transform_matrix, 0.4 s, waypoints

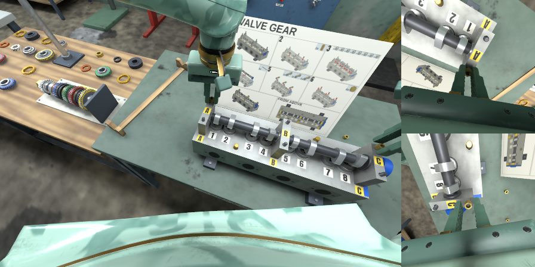R 275 -426 187, 0 1 -100, 95 -33 0, 22. L 438 -51 185, 0 0 -100, 18 98 0, 12. Base. Head -3 61. Camera 146 -4 519, 49 -3 -87, -6 -100 0
right matrix: 0.326 0.945 -0.002 0.275 0.945 -0.326 0.007 -0.426 0.006 -0.004 -1.000 0.187; gripper: 0.022
left matrix: -0.983 0.185 0.004 0.438 0.185 0.983 0.002 -0.051 -0.003 0.002 -1.000 0.185; gripper: 0.012
base: 0.000 0.000 0.000
head: -0.060 1.063

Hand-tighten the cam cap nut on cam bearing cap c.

right matrix: -0.504 0.864 -0.002 0.275 0.864 0.504 0.008 -0.427 0.008 0.003 -1.000 0.187
left matrix: -0.479 0.878 0.001 0.439 0.878 0.479 -0.003 -0.053 -0.003 0.000 -1.000 0.187; gripper: 0.001
